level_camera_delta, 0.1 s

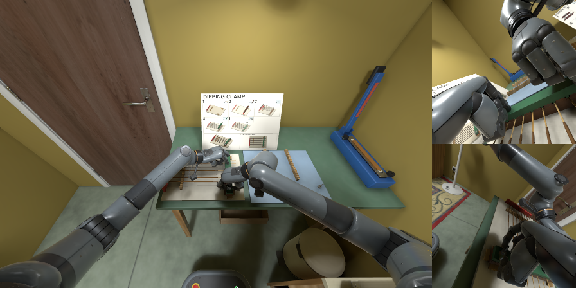R 58 606 310, 0 100 1, -97 0 26, 5, tips 16 31 108, 25 62 109, 6 44 75, -13 40 67. L 50 598 445, 58 79 19, -75 61 -26, 0, tips 23 -44 81, 24 -50 125, 6 -44 75, -13 -40 67. Base. Head 0 46. Camera 649, 0 73 69, 100 0 0

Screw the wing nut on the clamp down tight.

R501500501500526500498t503501499i500498499m500500500r500500501 L500504500500500501500t500500500i500498500m500500500r500500500 B500500500
